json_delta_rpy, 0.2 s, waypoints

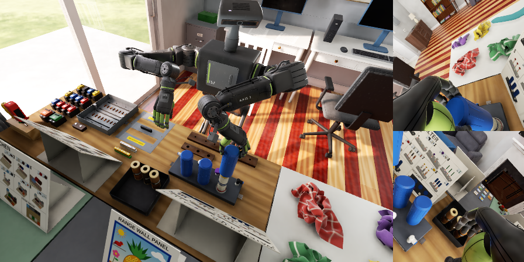R 428 -118 268, 0 0 -100, 97 26 0, 53, tips 15 13 124, 21 81 125, 4 80 125, -12 81 122, -28 83 109. L 495 207 310, 0 -1 -100, 35 -94 1, 51, tips 15 -14 124, 21 -79 125, 3 -81 125, -13 -74 122, -28 -76 109. Base. Camera 966 264 891, -63 -28 -72, -45 89 5

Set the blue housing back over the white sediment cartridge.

{"right": {"position": {"x": 0.3, "y": 0.0, "z": -0.2}, "rotation": {"roll": 0.0, "pitch": -0.1, "yaw": 0.1}, "thumb": {"thumb_x": 0.1, "thumb_y": 0.1, "thumb_z": 0.0}, "middle": {"middle_x": 0.0, "middle_y": 0.7, "middle_z": -0.1}, "ring": {"ring_x": 0.0, "ring_y": 0.2, "ring_z": 0.0}, "little": {"little_x": -0.1, "little_y": -0.3, "little_z": 0.0}}, "left": {"position": {"x": 1.2, "y": 0.9, "z": -36.0}, "rotation": {"roll": -0.1, "pitch": 0.1, "yaw": 0.0}, "grip": 0.38, "thumb": {"thumb_x": 2.4, "thumb_y": -39.0, "thumb_z": -11.0}, "index": {"index_x": -1.0, "index_y": 21.9, "index_z": -4.9}, "middle": {"middle_x": 1.3, "middle_y": 13.9, "middle_z": -3.9}, "ring": {"ring_x": 0.2, "ring_y": 1.5, "ring_z": -0.2}, "little": {"little_x": 0.1, "little_y": -0.3, "little_z": 0.0}}}
